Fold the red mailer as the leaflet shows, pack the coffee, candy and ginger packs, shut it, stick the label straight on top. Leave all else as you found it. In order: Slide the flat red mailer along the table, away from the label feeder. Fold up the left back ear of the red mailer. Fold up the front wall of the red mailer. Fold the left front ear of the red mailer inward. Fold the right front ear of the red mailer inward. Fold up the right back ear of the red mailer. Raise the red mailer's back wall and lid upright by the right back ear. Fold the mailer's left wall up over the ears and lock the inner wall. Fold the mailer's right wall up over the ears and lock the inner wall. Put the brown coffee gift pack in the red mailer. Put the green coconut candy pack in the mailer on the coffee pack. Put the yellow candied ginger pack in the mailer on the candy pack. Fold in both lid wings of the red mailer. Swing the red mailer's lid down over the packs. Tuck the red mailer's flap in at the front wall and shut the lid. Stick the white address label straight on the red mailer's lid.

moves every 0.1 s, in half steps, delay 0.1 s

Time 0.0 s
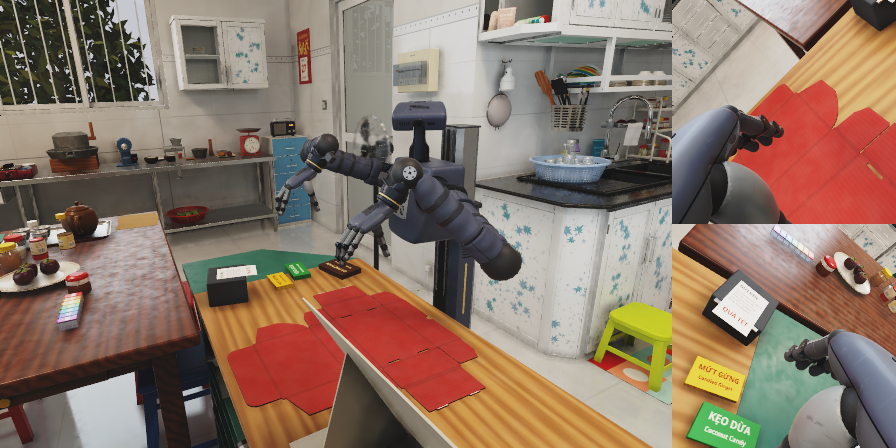C517 R470581568500600500404500472096t515488623i521606624m504606625r487607622l472604602e477547653 L516588485500600500596500528096t515512623i521394624m504394625r487393622l472396602e598593483

hold
R500496500 L500496500
R500488500e500488500 L500488500e500488500
R500476500e500476500 L500476500e500478500
R501466502e500466500 L501466502e500468500
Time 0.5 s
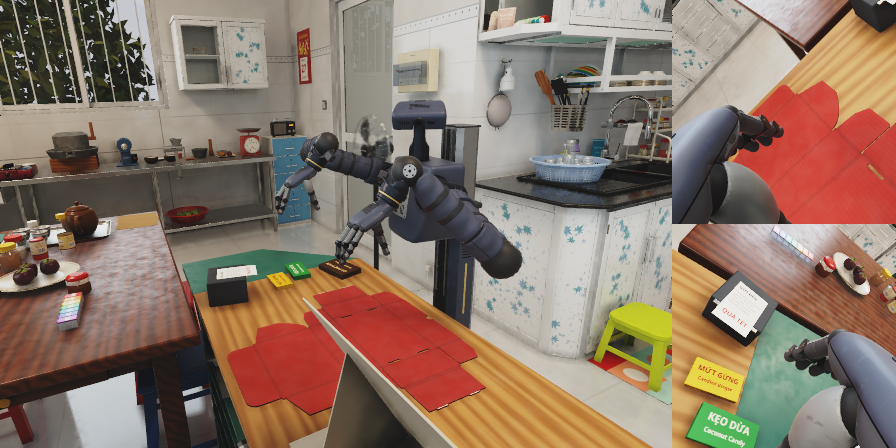C517 R470579568500600500404500472096t515488623i521606624m504606625r487607622l472604602e477546653 L516587485500600500596500528096t515512623i521394624m504394625r487393622l472396602e598592482

R501456502e500460500 L501458502e500458500
R500448500e502452499 L500448500e501446497
R500450500e502454499 L500448500e501446497
R500460500e500460500 L500458500e500458500
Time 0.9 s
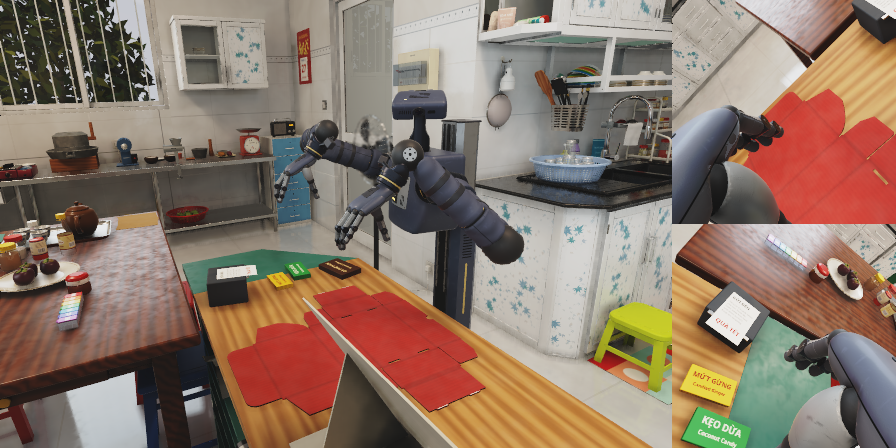C517 R470569568500600500404500472096t515488623i521606624m504606625r487607622l472604602e478537653 L516577485500600500596500528096t515512623i521394624m504394625r487393622l472396602e598583482

R500460500e500460500 L500460500e500460500
R500460500e500460500 L500460500e500462500
R501462502e500462500 L501462502e500464500
R501464502e498464501 L501464502e500464500
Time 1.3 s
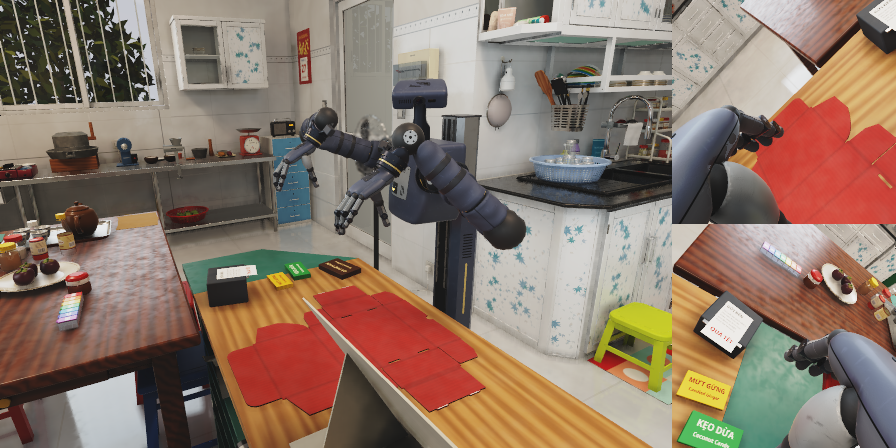C517 R470560568500600500404500472096t515488623i521606624m504606625r487607622l472604602e478528653 L516568485500600500596500528096t515512623i521394624m504394625r487393622l472396602e598573482

R500462500e500460500 L500460500e500460500
R500460500e500460500 L500460500e498462501
R500460500e500460500 L500460500e500462500
R500460500e500460500 L500460500e500460500
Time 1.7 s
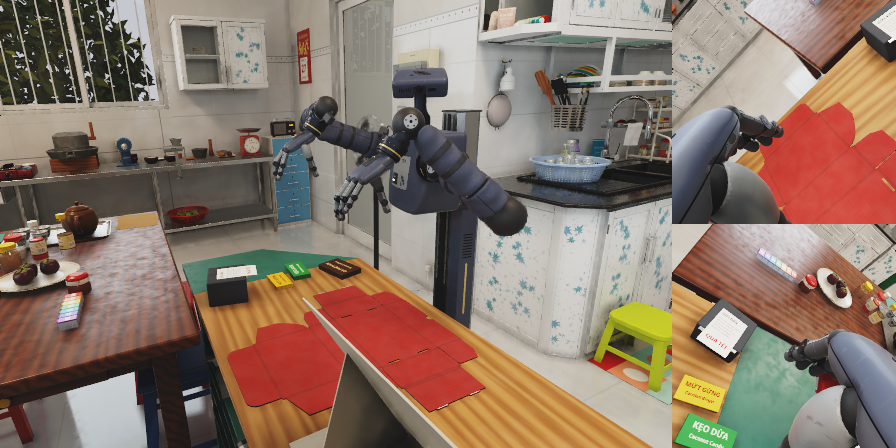C517 R470552568500600500404500472096t515488623i521606624m504606625r487607622l472604602e478520653 L516560485500600500596500528096t515512623i521394624m504394625r487393622l472396602e598565482

R501460502e500460500 L500460500e500458500
R501460502e500460500 L501460502e500460500
R498460501e500460500 L501460502e500460500
R498460501e500460500 L500460500e500462500
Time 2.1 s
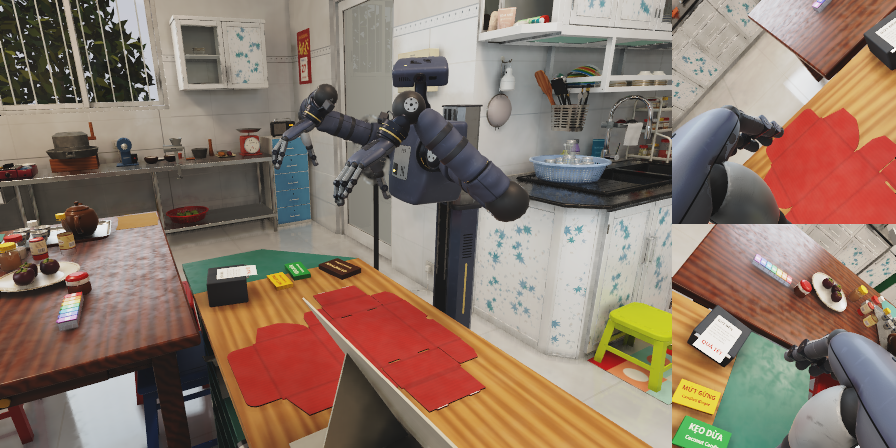C517 R470543568500600500404500472096t515488623i521606624m504606625r487607622l472604602e478511653 L516551485500600500596500528096t515512623i521394624m504394625r487393622l472396602e598556482

R500460500e500460500 L500460500e500460500
R500462500e500462500 L500462500e498462501
R500468500e498466501 L500468500e498470501
R501478502e496472501 L500478500e497480503
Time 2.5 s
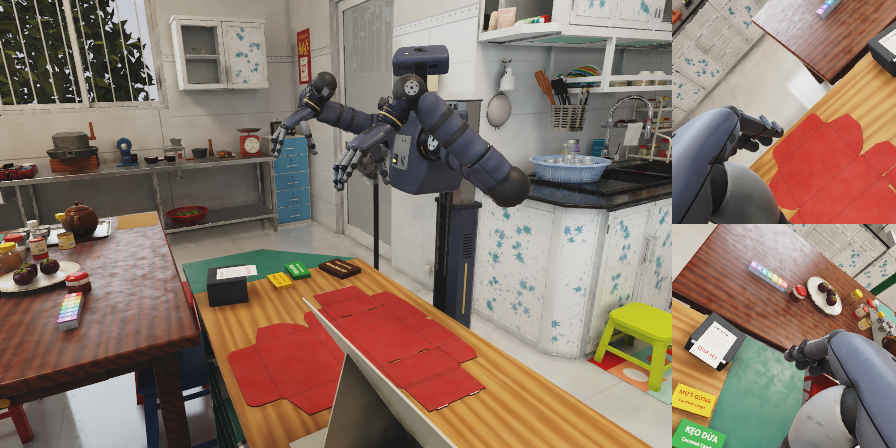C517 R470534568500600500404500472096t515488623i521606624m504606625r487607622l472604602e478503653 L516542485500600500596500528096t515512623i521394624m504394625r487393622l472396602e598548482

R501490502
L499498503
hold
L500496500
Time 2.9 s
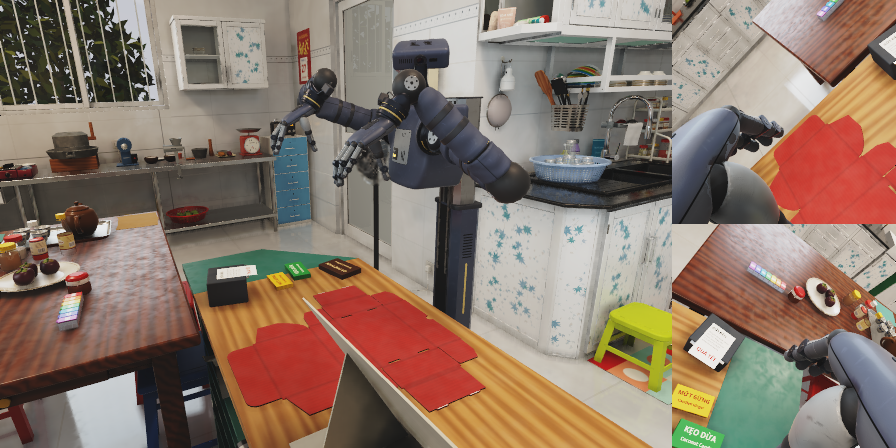C517 R470533568500600500404500472096t515488623i521606624m504606625r487607622l472604602e477499653 L516541485500600500596500528096t515512623i521394624m504394625r487393622l472396602e598546483

hold
hold
R500498500 B500500497
B500500490
B500500480
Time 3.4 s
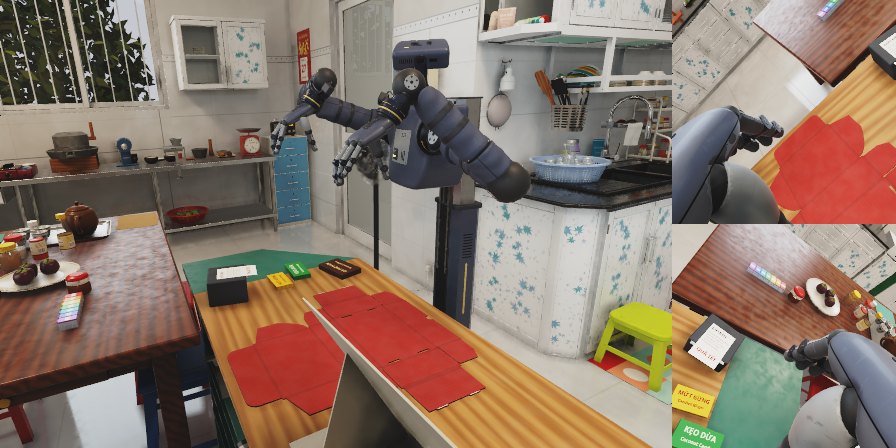C517 R470533568500600500404500472096t515488623i521606624m504606625r487607622l472604602e477499653 L516540485500600500596500528096t515512623i521394624m504394625r487393622l472396602e598545482

B500500471
L497498503 B500500463
B500500455
B500500448
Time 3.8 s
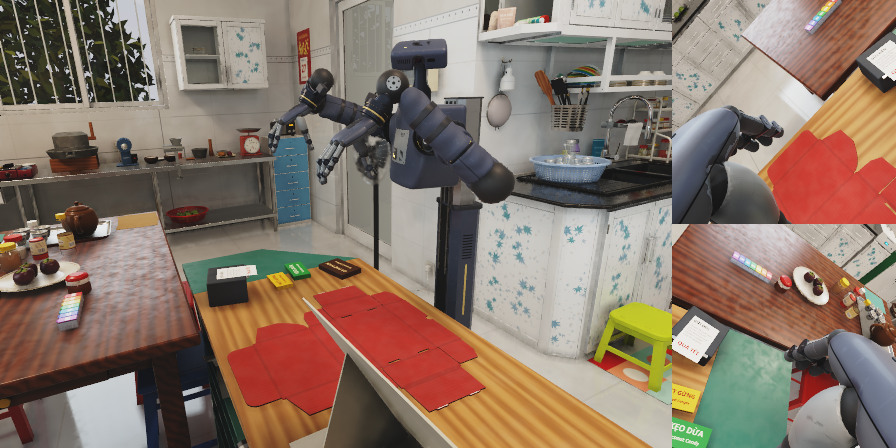C517 R466533577500600500402500480096t515488623i521606624m504606625r487607622l472604602e480499661 L505540491500600500598500520096t515512623i521394624m504394625r487393622l472396602e587545482

R499500503 L499500503 B500500442
B500500436
B500500431
R501498504 B500500426
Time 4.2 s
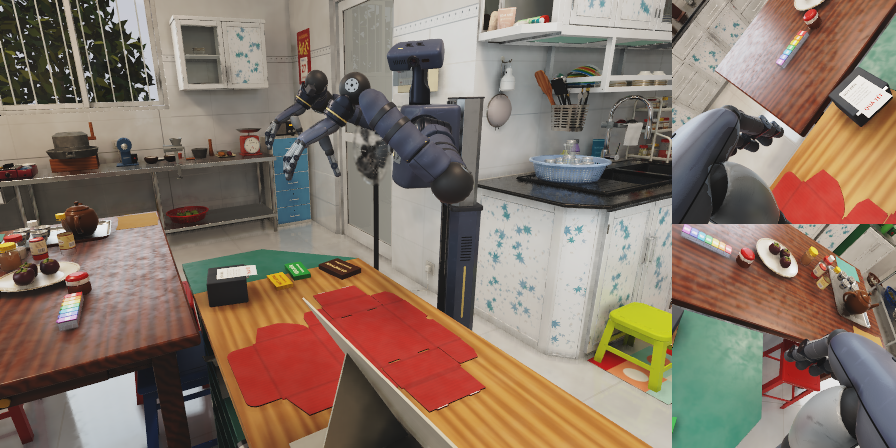C517 R460533598500600500400500497096t515488623i521606624m504606625r487607622l472604602e489499679 L484541507500600500600500503096t515512623i521394624m504394625r487393622l472396602e563545484

B500500423
L501498502 B500500420
B500500418
B500500417
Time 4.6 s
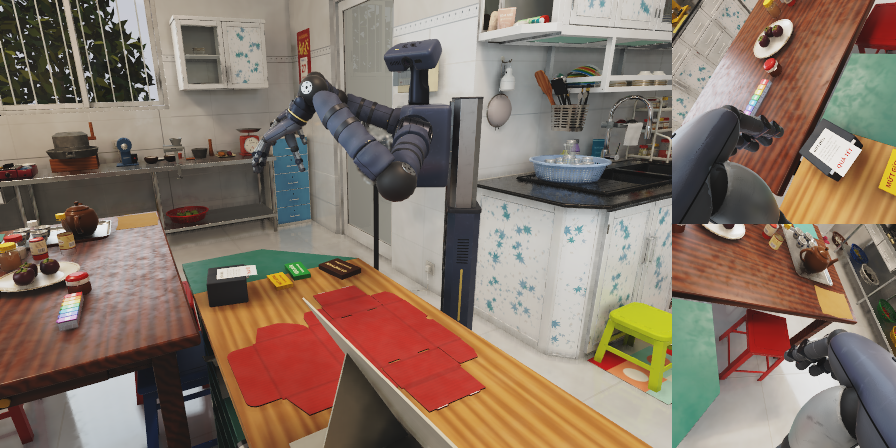C517 R459532628500600500402500520096t515488623i521606624m504606625r487607622l472604602e505499700 L460540533500600500598500480096t515512623i521394624m504394625r487393622l472396602e532545492

B500500417
B500500418
B500500420
B500500423
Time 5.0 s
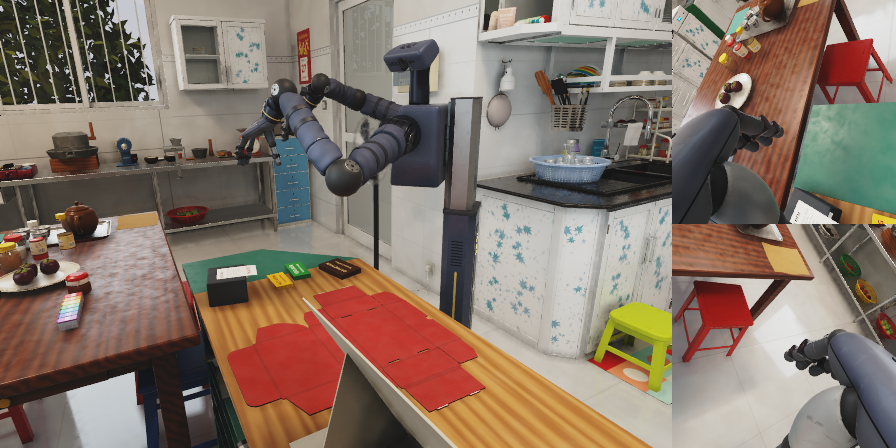C517 R464532659500600500410500544096t515488623i521606624m504606625r487607622l472604602e527499718 L443540567500600500590500456096t515512623i521394624m504394625r487393622l472396602e502545510

B500500427
B500500432
B500500438
B500500444
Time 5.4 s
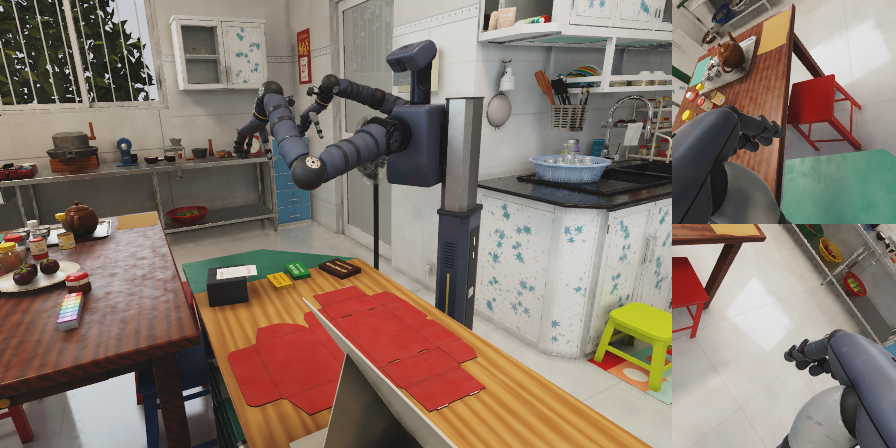C517 R476532685500600500422500562096t515488623i521606624m504606625r487607622l472604602e550499728 L434540600500600500578500438096t515512623i521394624m504394625r487393622l472396602e480545531

R499500498 B500500451
L499500498 B500500458
B500500466
L501500496 B500500475
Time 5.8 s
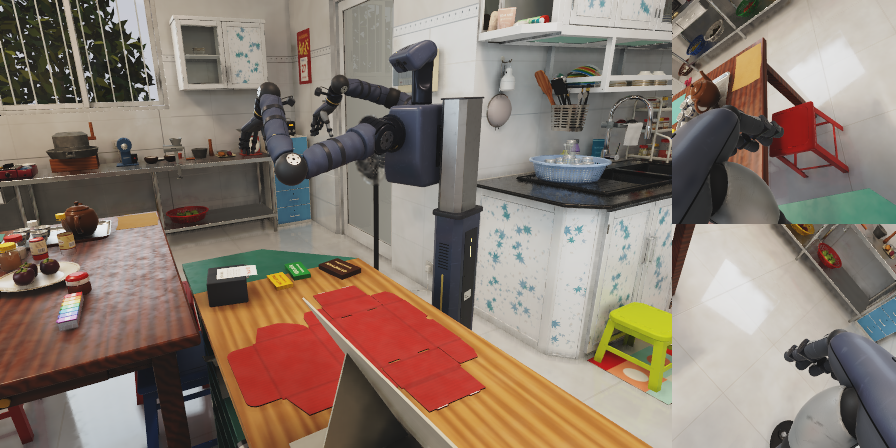C517 R487533701500600500432500574096t515488623i521606624m504606625r487607622l472604602e566499732 L433540623500600500568500426096t515512623i521394624m504394625r487393622l472396602e467545548

B500500484
R499498496 B500500492
L499500498 B497500498
B489500500
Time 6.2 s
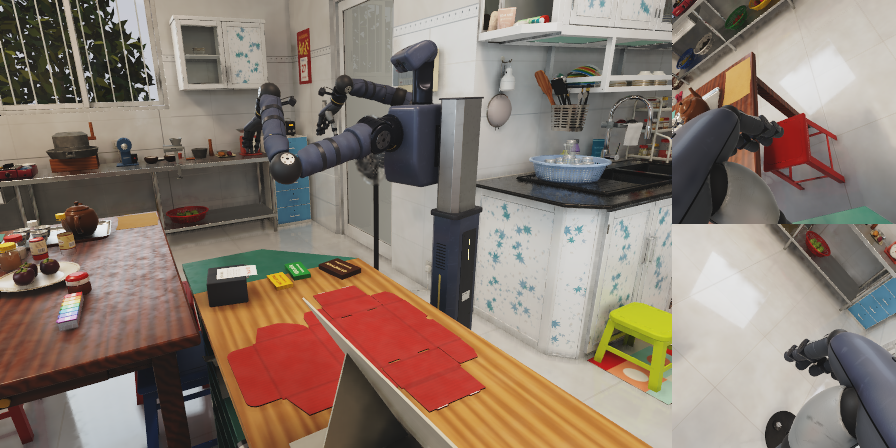C517 R491532706500600500436500577096t515488623i521606624m504606625r487607622l472604602e572499733 L434540631500600500564500423096t515512623i521394624m504394625r487393622l472396602e464545555

B479500500
B470500500
B461500501
B453500501
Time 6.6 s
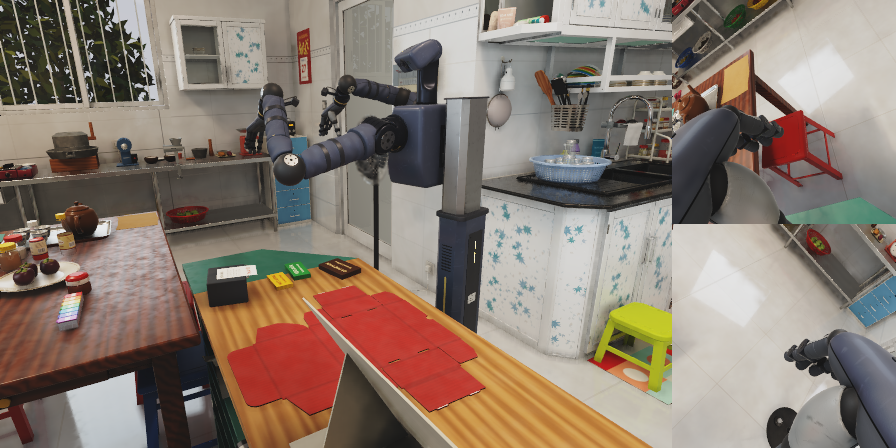C517 R496533700500600500436500577096t515488623i521606624m504606625r487607622l472604602e577499727 L438541625500600500564500423096t515512623i521394624m504394625r487393622l472396602e469545549

B446500500
B441500500
B436500500
B433500500
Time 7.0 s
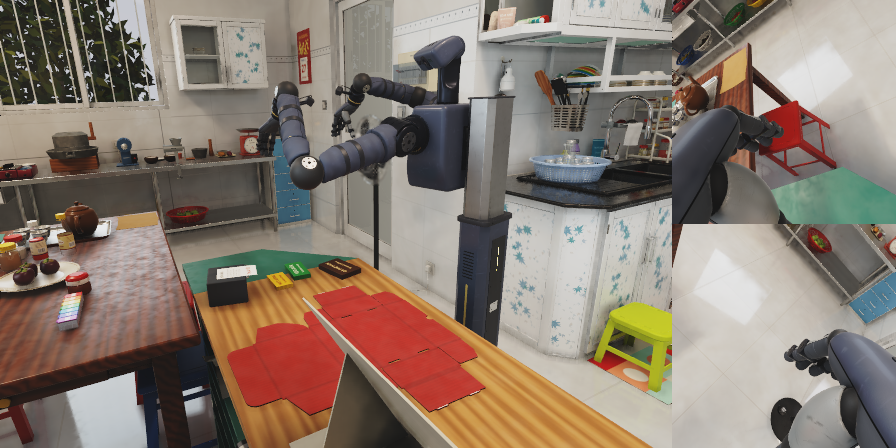C517 R510533683500600500436500577096t515488623i521606624m504606625r487607622l472604602e591499709 L452541608500600500564500423096t515512623i521394624m504394625r487393622l472396602e483545531

B431500500
B431500500
B432500500
B435500500
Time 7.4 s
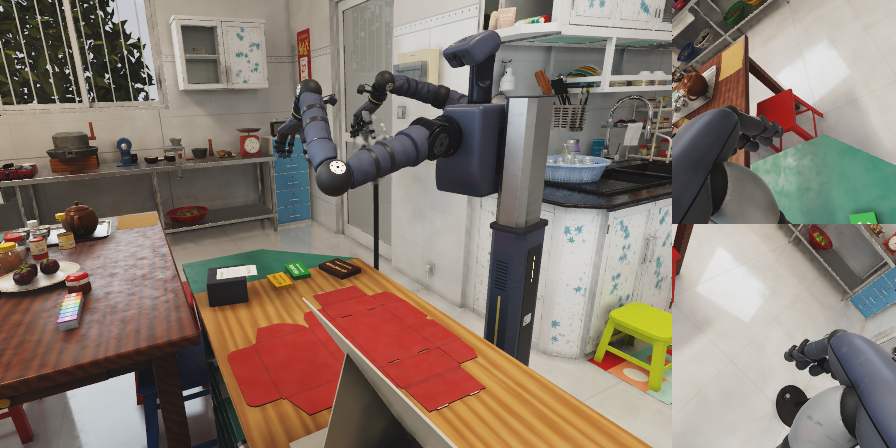C517 R529532659500600500436500577096t515488623i521606624m504606625r487607622l472604602e610499687 L472540585500600500564500423096t515512623i521394624m504394625r487393622l472396602e502545508

B439500500
B444500500
R499502503 B451500500
B459500500
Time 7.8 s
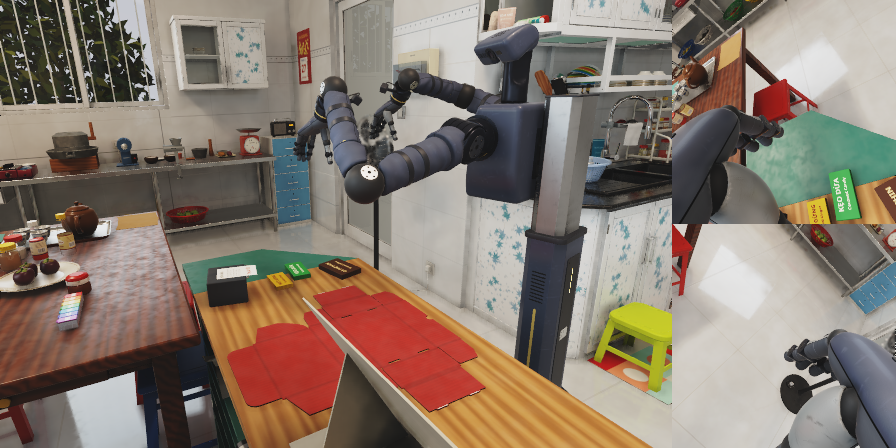C517 R547532639500600500436500577096t515488623i521606624m504606625r487607622l472604602e627499666 L489540564500600500564500423096t515512623i521394624m504394625r487393622l472396602e519545488

B467500500
B476500500
B486500500
hold
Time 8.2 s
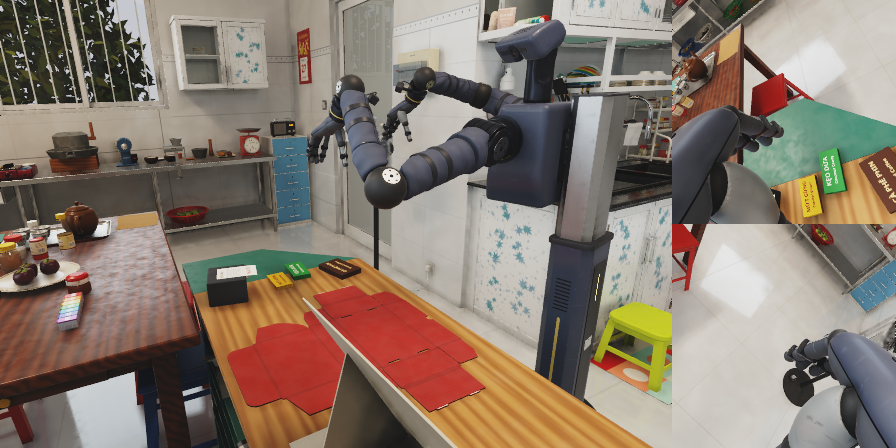C517 R556532627500600500436500577096t515488623i521606624m504606625r487607622l472604602e637499655 L498540552500600500564500423096t515512623i521394624m504394625r487393622l472396602e528545476

B500500505
B501500512
B500500521
L502498493 B500500529
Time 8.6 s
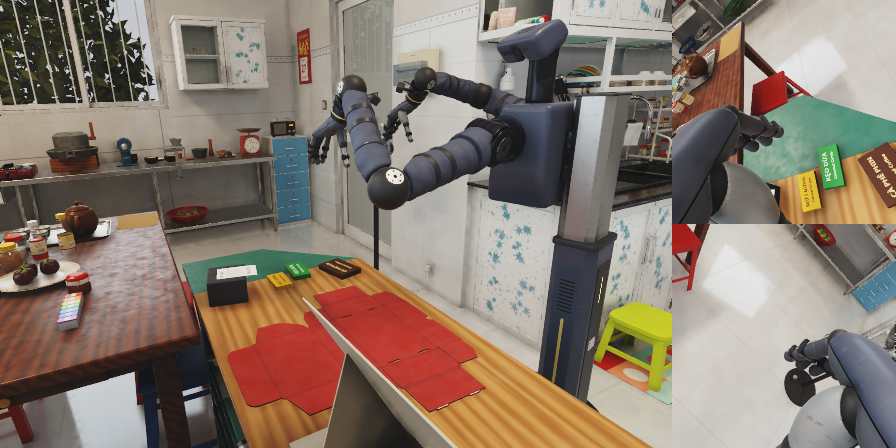C517 R555533626500600500435500576096t515488623i521606624m504606625r487607622l472604602e636499654 L499541550500600500565500424096t515512623i521394624m504394625r487393622l472396602e530545474

R500498494 B500500536
B500500543
B500500549
L500500500 B500500556
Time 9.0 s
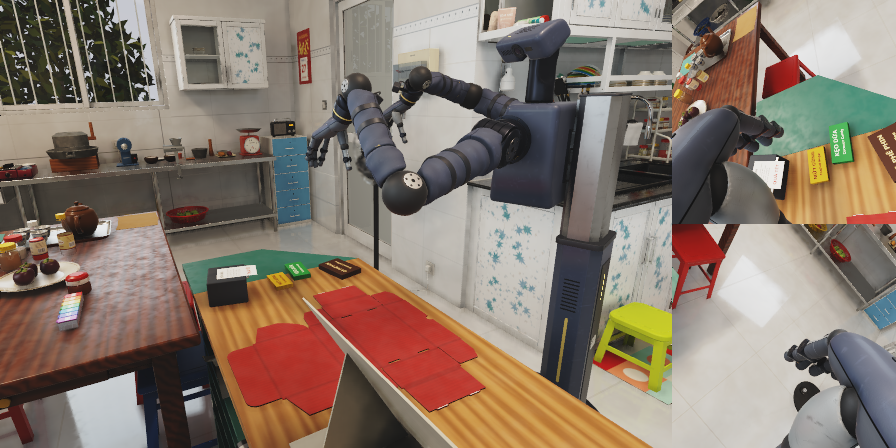C517 R547532614500600500428500569096t515488623i521606624m504606625r487607622l472604602e624499651 L499540533500600500572500431096t515512623i521394624m504394625r487393622l472396602e538546462

B500500561
R501498497 B500500567
L501500497 B500500571
B500500575
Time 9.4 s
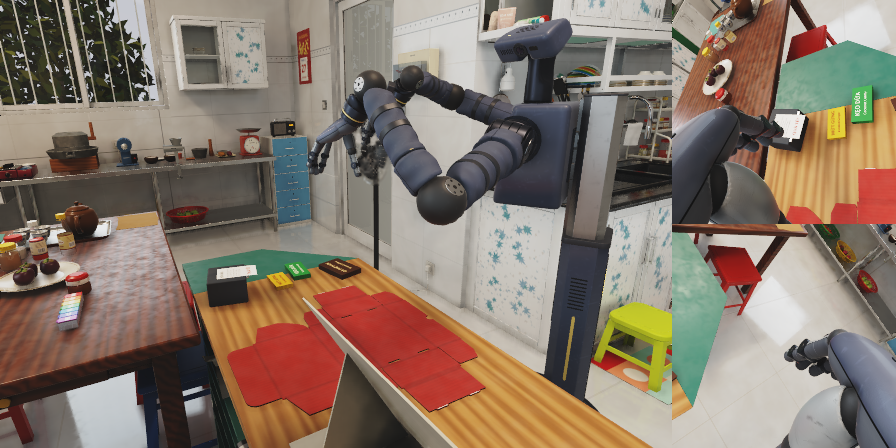C517 R535532595500600500416500555096t515488623i521606624m504606625r487607622l472604602e605499644 L503540506500600500584500445096t515512623i521394624m504394625r487393622l472396602e554546442

B500500578
L502498499 B500500581
B500500583
B500500584
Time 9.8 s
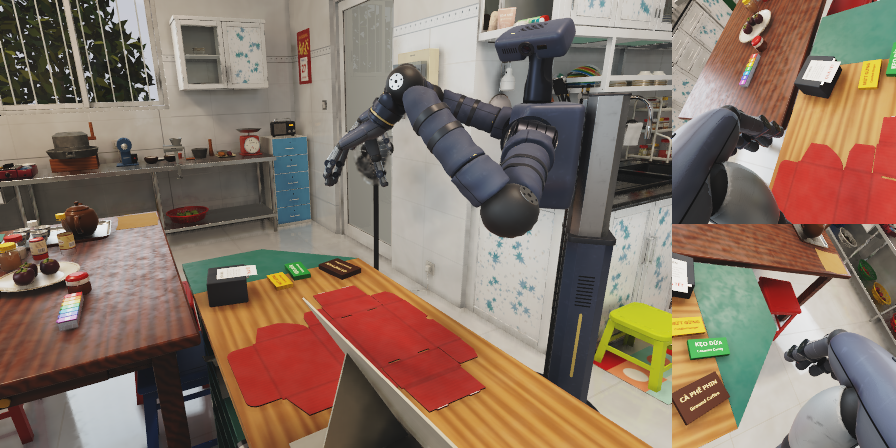C517 R526533566500600500406500534096t515488623i521606624m504606625r487607622l472604602e582499631 L515541472500600500594500466096t515512623i521394624m504394625r487393622l472396602e580546423

R502500499 B500500584
B500500584
B500500583
B500500581
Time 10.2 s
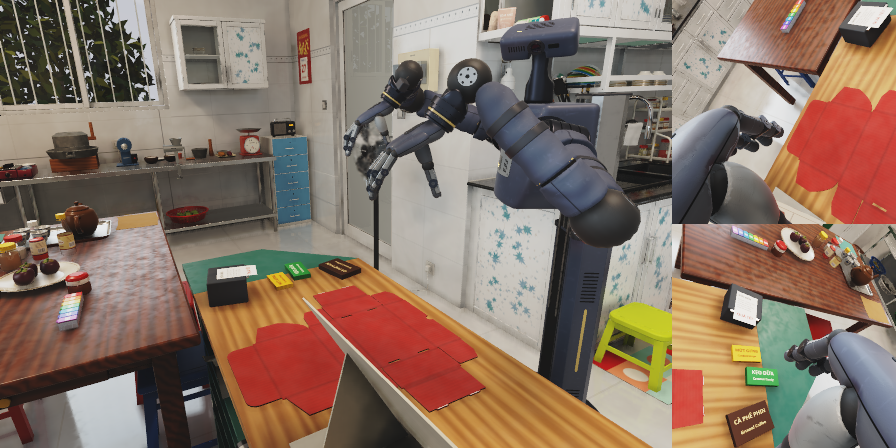C517 R524533534500600500400500509096t515488623i521606624m504606625r487607622l472604602e562499611 L537540440500600500600500491096t515512623i521394624m504394625r487393622l472396602e612546409

B500500578
B500500575
B500500571
B500500567
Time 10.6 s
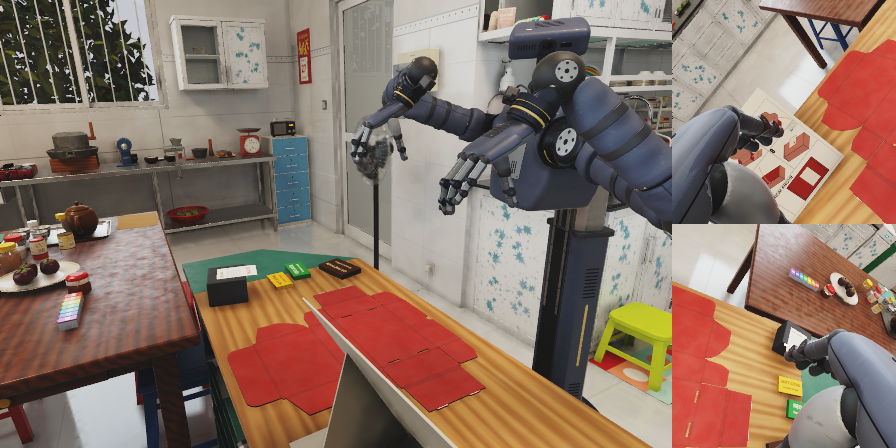C517 R530533504500600500401500486096t515488623i521606624m504606625r487607622l472604602e548499588 L564540416500600500599500514096t515512623i521394624m504394625r487393622l472396602e644546403

B500500562
B500500556
L499500503 B500500549
B500500542
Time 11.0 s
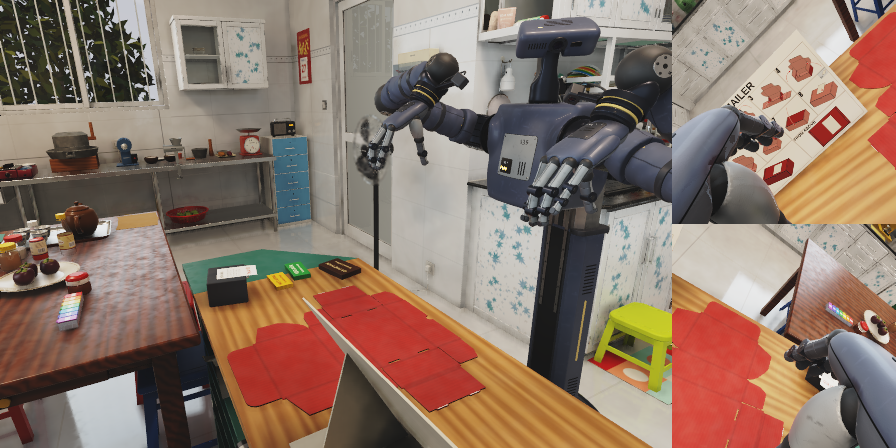C517 R539533482500600500405500467096t515488623i521606624m504606625r487607622l472604602e542499567 L589540402500600500594500533096t515512623i521394624m504394625r487393622l472396602e670546404

B500500535
R499500503 L498498501 B500500528
B500500521
R497500503 B500500513
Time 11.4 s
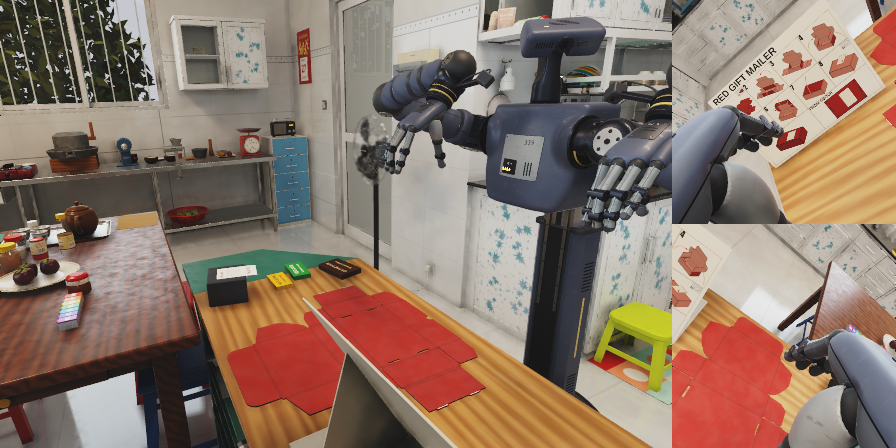C517 R546533470500600500410500457096t515488623i521606624m504606625r487607622l472604602e539499555 L605540396500600500590500543096t515512623i521394624m504394625r487393622l472396602e686546407

L497500503
hold
hold
hold
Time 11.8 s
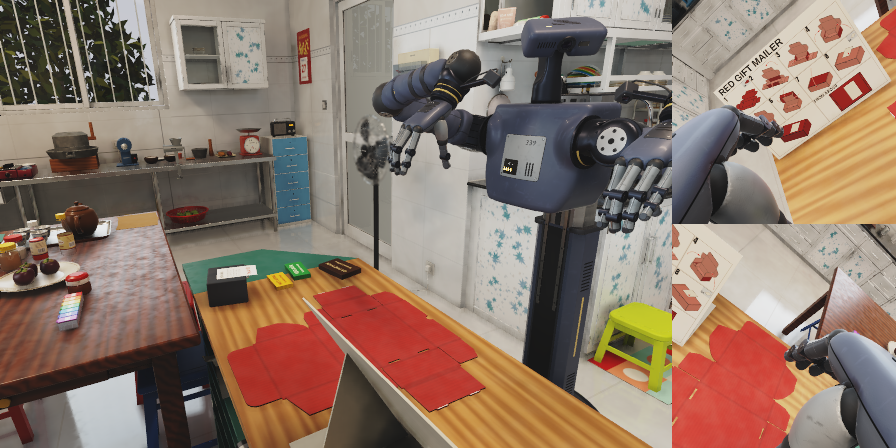C517 R547533468500600500411500455096t515488623i521606624m504606625r487607622l472604602e539499553 L608540395500600500589500545096t515512623i521394624m504394625r487393622l472396602e689545408

hold
hold
Li499500500m500507500r500502500
Li497500500m500533494r500520501l501508504
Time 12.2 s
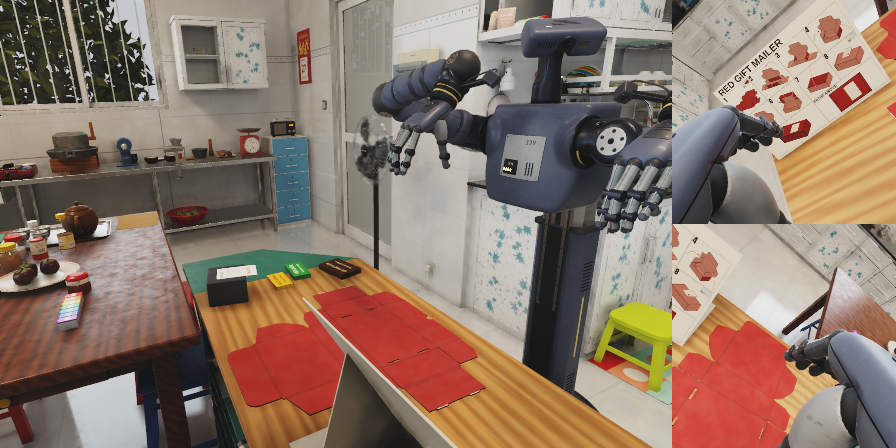C517 R547533468500600500411500455096t515488623i521606624m504606625r487607622l472604602e539499553 L608540395500600500589500545096t515512623i521394624m504394625r487393622l472396602e689545408

Li495500500m501556473r501552487l503537506
Li495500500m502552457r502563458l507561486
Lm501529460r502543447l507555457
Lr502516459l504528453
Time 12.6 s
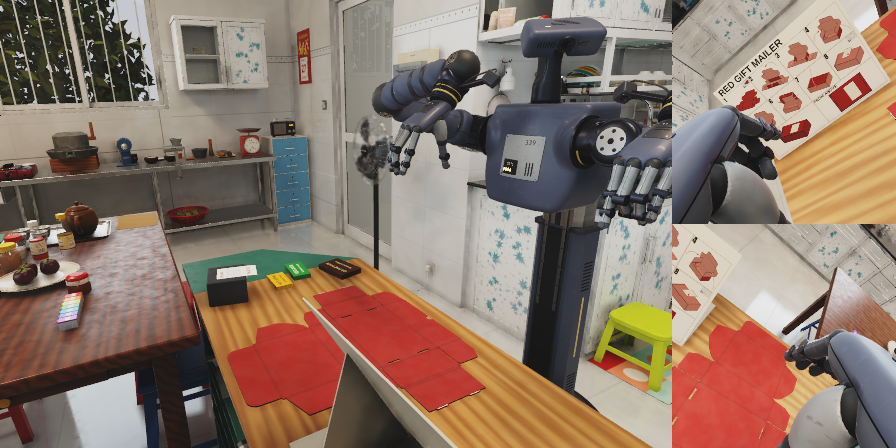C517 R547533468500600500411500455096t515488623i521606624m504606625r487607622l472604602e539499553 L608540395500600500589500545075t515512623i517395624m505448601r488444608l474433608e689545408

Lm501503491r501502485l501504471
Lm501501494r500500498l500499493
Lr500500497l501499497
Lr500500498l500500498
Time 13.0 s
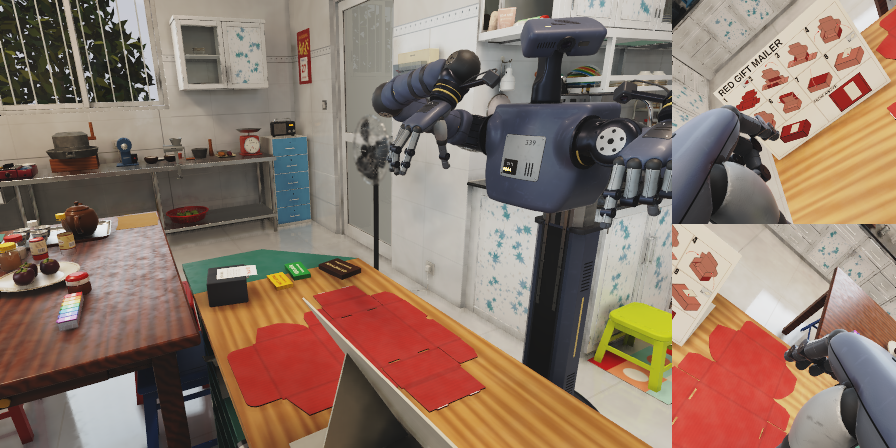C517 R547533468500600500411500455096t515488623i521606624m504606625r487607622l472604602e539499553 L608540395500600500589500545071t515512623i515395624m506457577r490461569l479461562e689545408

Ri499500500m500491500r500498500 Lr500500498
Ri497500500m500470494r500475500l501490505 Lr500499499
Ri495500500m501447474r501445484l504460505
Ri495500500m502449453r502440459l507438484
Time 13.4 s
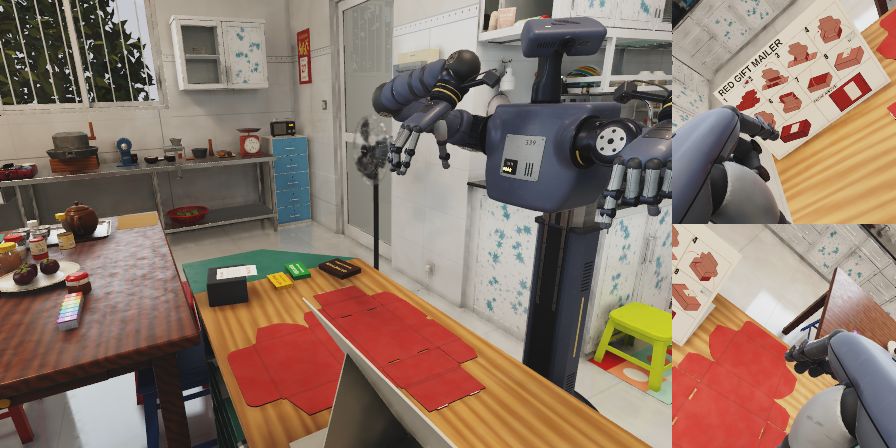C517 R547533468500600500411500455096t515488623i520606624m504595625r487600622l472603603e539499553 L608540395500600500589500545071t515512623i515395624m507457574r490460567l479461560e689545408

Rm502469457r503461446l506447457
Rm501490474r502486464l503474455
Rl500497472
Rr500500498l500500493
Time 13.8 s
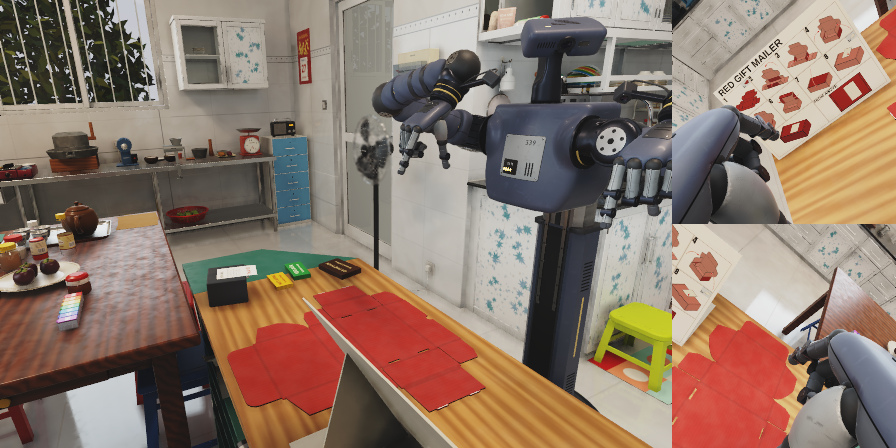C517 R547533468500600500411500455072t515488623i515605624m506544577r490540571l479538570e539499553 L608540395500600500589500545071t515512623i515395624m507457574r490460566l479461560e689545408

Rr500500496l500501496
hold
R497506503t500502501i500499501r500500498l501500498 L496506501t500498501i500501501
R479536518r500500499l501500499 L474532511500504500500
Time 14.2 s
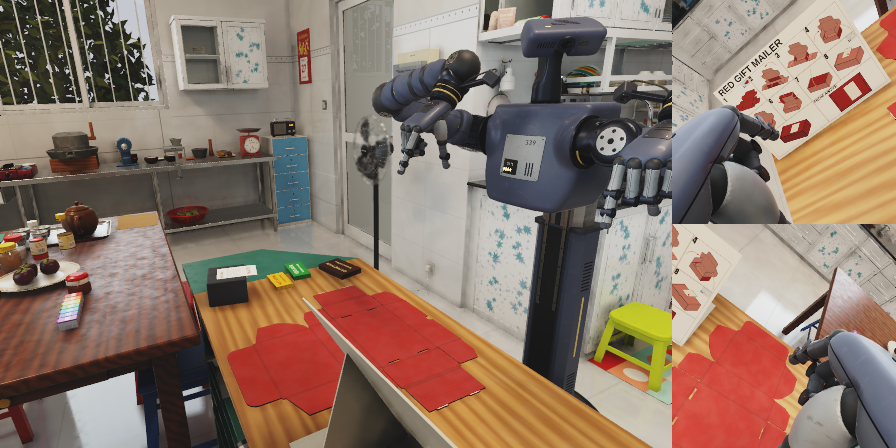C517 R547533468500600500411500455072t515488623i515605624m506544575r490540567l478539560e539499553 L608540395500600500589500545071t515512623i515395624m507457574r490460566l479461560e689545408

R460568536501500497500t500503501i500497501 L448562521499510498500t500497501i500503501
R449586546t500508502i500493502m500500499r500500499 L435576526501512497500t500492502i500507502r500500499l500500499
R447586547501500497500t500504501i500498501 L435578526501512497500t500496501i500502501
R448586544501500497500t500506501i500496501 L437578527500512500500t500494501i500504501e473520497
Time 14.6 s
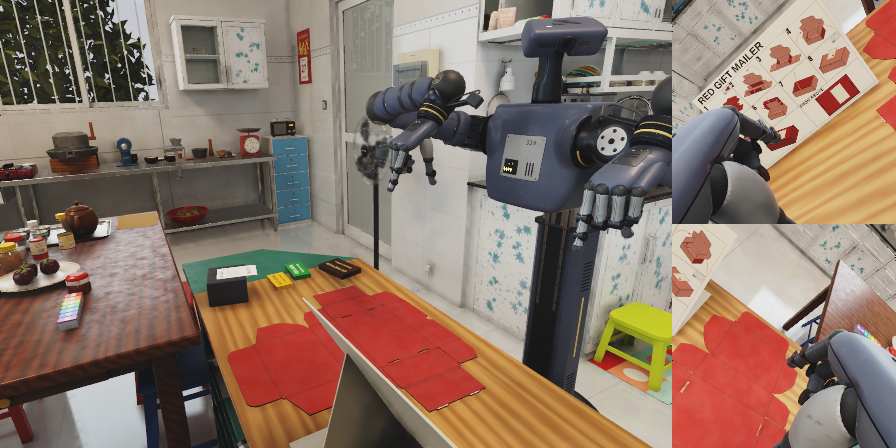C517 R540545474501600501411501455065t515492624i515600626m506544575r490540566l479539559e534506561 L599552399501600500592499540065t515508624i515400626m507457574r490460566l479461560e688546408

R452584543501500497500t500500499i500501499 L439578526500510500500t500500499i500499499
R452584543501500497500t500505501i500497501 L437580525500512500500t500495501i500503501
R450586544501500497500t500513502i500488502m500500497r500500497l500500498 L435578526500512500500t500487502i500512502m500500497r500500498l501499498
R449586546501500497500t500502500i500498500m501500500r500501500l500500501 L435578526500510500500t500498500i500502500m500499500r500500501l500500501
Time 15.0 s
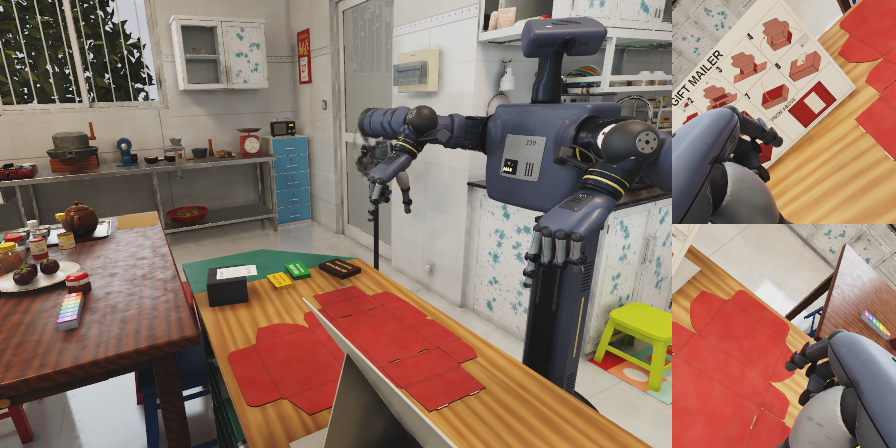C517 R530563484503600501411503455059t515496625i515597626m506544574r490540566l479539559e529517573 L585569404502600500595498532059t515504625i515403626m507457574r490460565l478461559e680553407

R451584546501500497500t500508501i500491501m500500499r500501499l500500499 L437578527499512498500t500491501i500509501m500500498r500500499l500500499
R450584544501500497500t500495498i500510497m500500502r500500502l500500501 L439578525499512498500t500505498i500490497m500500502r500500501l500500502
R450584544t500498498 L439576525500512500500t500502498r500500501
R450584544501500497500l500500501 L439578525502510499500
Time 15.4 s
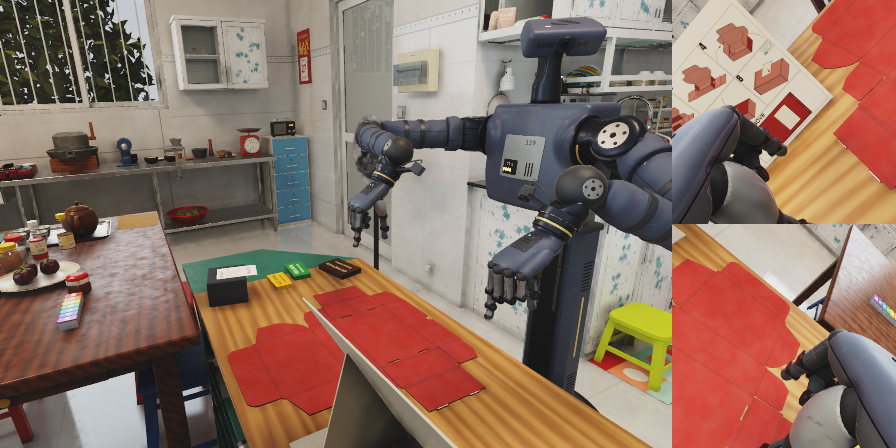C517 R519582493505600503411506455046t515504626i515586628m506544573r490541565l479539559e528527584 L571586410504600500597496523045t515495626i515414628m507457573r490460565l478461559e668565410

R450584544t499501500i499503498 L439578525502510499500t500499500i500497498
R450586544501500497500t500506501i500502500r500500499 L437578527499512498500t500494501i500498500l500500499
R451586546t500518500i500491501m500500497r500500497l500500498 L437578527499512498500t500482500i500509501m500500497r500500497l500500497
R451584546t500502498i500503498m500499500r499500500l501500500 L439576525500512500500t500499498i500497498m499500500r499500500l500501500
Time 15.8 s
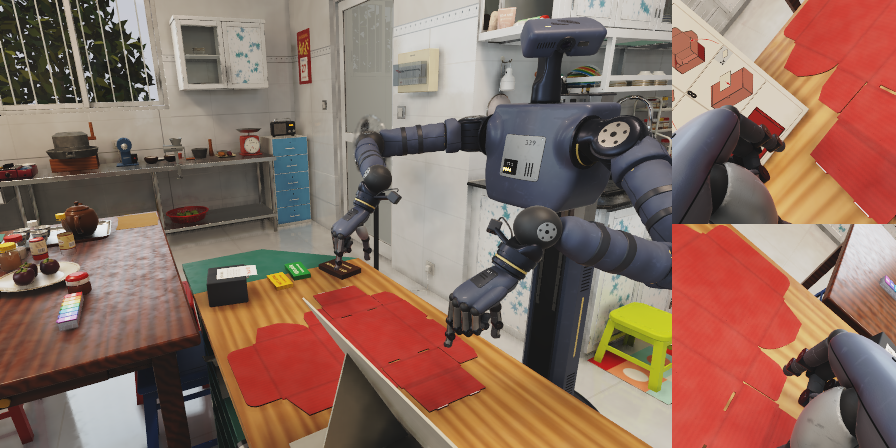C517 R508600503507600504411508455050t515503625i515591628m506544574r490540566l479539559e528535592 L558603415506600501599494515049t515497625i515409628m507457574r490460566l479461560e656574415

R450584544501500497500t500499495i500499497m500500501r500500501l500500501 L439578525500510500500t500501495i500501497r500500501
R452584543t500494495i500500494l500500501 L439578525500510500500t500506495i500500494m500500502
R455580540t500502499i500497499m500501500 L442572523500510500500t500498499i500502499m500499500r501500500l501500500
R471548525500500500500t501515497i501486501m500500497r500500498l500500498 L465544515500508500500t500485497i500514501m500500497r500500497l501499498
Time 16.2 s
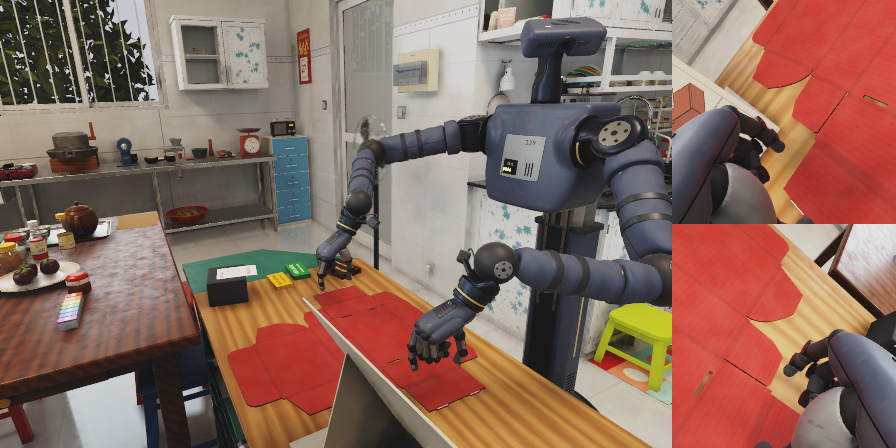C517 R497619512509599505411510455044t515507621i515589625m506544574r490540566l479539560e530543597 L544620420507600501600493506043t516493621i515411625m506457574r490460566l478462560e644580422

R491514510t500500499i500499498m500499500r499500500l501500500 L489514506t500500499i500501498m500499500r500500499l500499500
Rt500505498i500492499m500500499r500500499l500500499 L502500499t501505498i500499495m500500501r500500501
R504498499t500509498i500489497m500500497r500500497l500501498 Lt498509499l500500501
Rt501515497i501484498m500500497r500500497l501500497 Lt498504500r500500501
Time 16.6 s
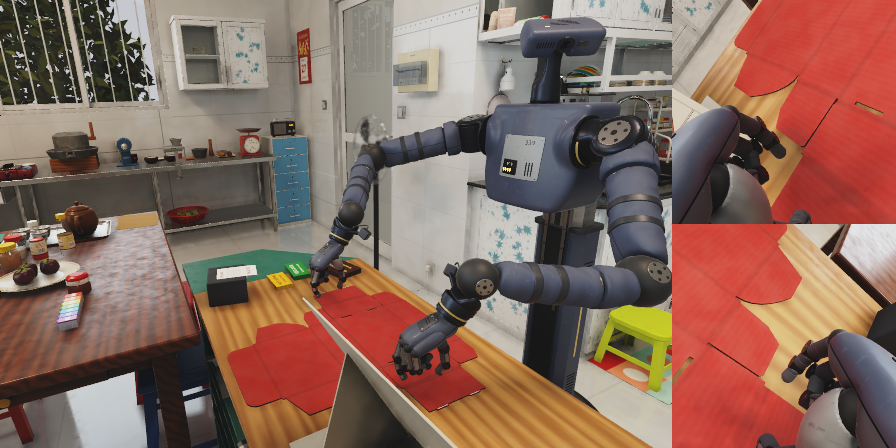C517 R493625516509599505411510455035t516513620i516582623m506543573r490540565l479539559e531546598 L540625422507600501600493503038t516489620i515416622m506456574r490460565l478461559e640582425

Rt501508499i501492499m500500497r500500497l501501497
Rt500491498i499510497m500500504r500500502l500499502
R499500498t499491491i499513489r500501503
Rt499487498i499516498 Lt501500500
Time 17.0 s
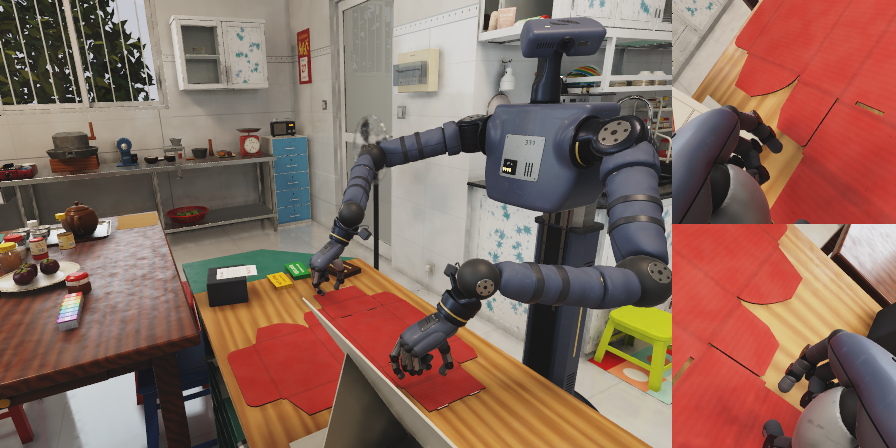C517 R493625515509599505411510455019t516523618i516571622m506543570r490540562l479540556e531546598 L540625422507600501600493503043t514493620i515413620m506456574r490460566l479461559e640582425

R500500500t501489503r500500502l500500502
Rt502491507i500506505
Rt500495504
R500510500t498498501 L498510501
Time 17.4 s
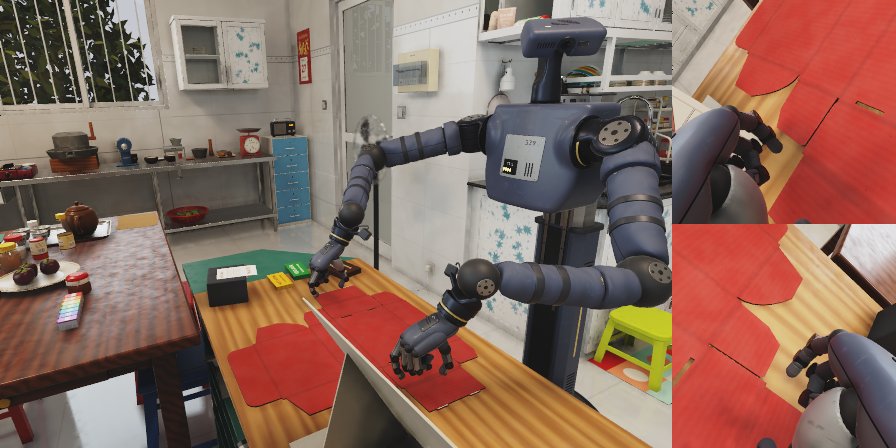C517 R493625515509599505411510455042t517509618i515587620m506544574r490540566l478539560e531546597 L540625422507600501600493503043t515493620i515413620m506456574r490460566l479461559e640582425

R497528499 L495528498
R496540499t499500500 L493540498
R497538499500502500500 L494538500
R504524499 L501524504
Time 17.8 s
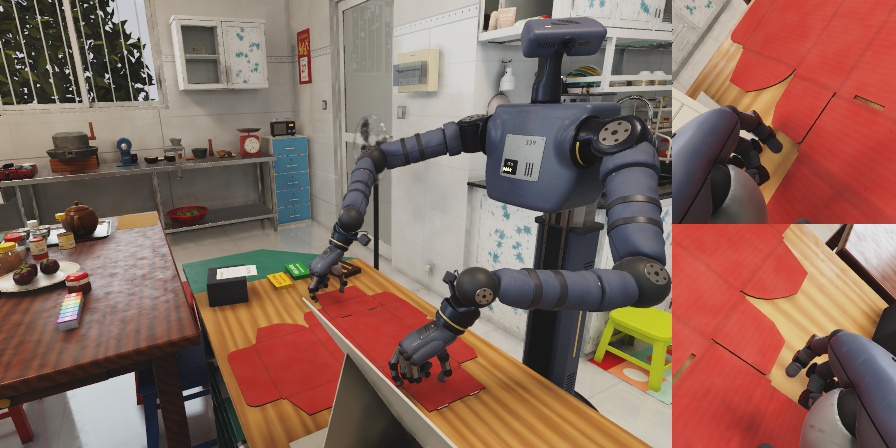C517 R493630515509599505411510455044t515507619i515587620m506544574r490540566l478539560e531548596 L539630422507600501600493503043t515493620i515413620m506456574r490460566l479461559e639583427

R515510501500500500500 L510508511
R529500509 L526502518
R544502520 L541502525
R551502528 L551500528i500501500
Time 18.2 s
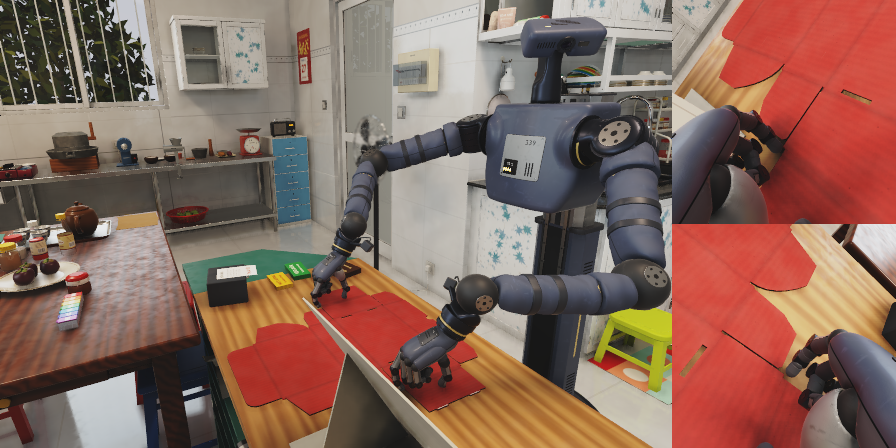C517 R496633516509599505411510455043t515507619i515587620m506544574r490540566l478539560e532550596 L541634424507600501600493503043t515493620i515412620m506456574r490460566l479461559e641584427

R553502529 L556500531
R553500529i500498501 L556502531
R553500529 L553502529i500502501
R541502524 L541500524
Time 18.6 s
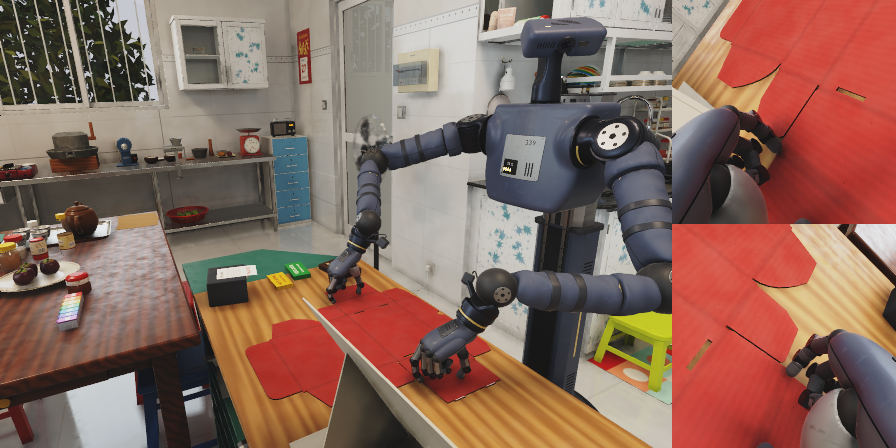C517 R507633522509600504411510455044t515507619i515588620m506544574r490540566l478539560e534550605 L552634430506600500600494503043t515493620i515412620m506456574r490460566l479461559e653586426

R519502512 L521500511
R505502502
Ri500499500
Li500501500
